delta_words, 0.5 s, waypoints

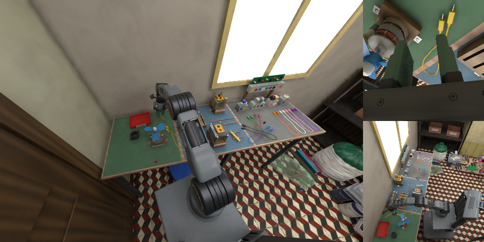R -149 610 609, -15 96 -22, 52 26 81, 32. Base. Camera 763, 0 75 67, 100 0 0

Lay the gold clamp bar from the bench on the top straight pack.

R right 22 down 100 away 71 tipaway 13 tipright 8 B500500500
